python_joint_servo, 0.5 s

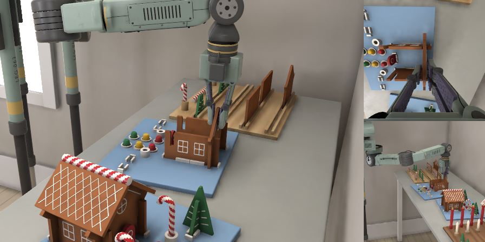R joints 63 101 -84 83 -80 97 -74, 763 -200 112, 0 -1 -100, 99 11 0, 14. Torso joints 619. Base. Camera 1005 -1017 474, -34 85 -40, 92 39 3
arm.servo_j([1.099, 1.762, -1.470, 1.457, -1.398, 1.689, -1.299])
arm.gripper.move(0.014)
torso.move(0.619)
base.move(0.000, 0.000, 0.000)

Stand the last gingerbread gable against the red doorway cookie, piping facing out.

arm.servo_j([1.095, 1.782, -1.454, 1.441, -1.381, 1.711, -1.305])
arm.gripper.move(0.020)
